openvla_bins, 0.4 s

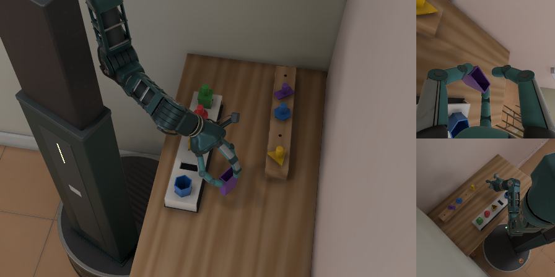R 60 91 1520, 55 80 24, -36 49 -79, 47, tips 0 -36 152, 19 11 149, -32 18 152. Base. Camera 2247, 0 -56 -83

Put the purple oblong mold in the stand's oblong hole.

104 112 134 128 158 174 55 128 128 128 128 128 128 128 128 128 128 128 128
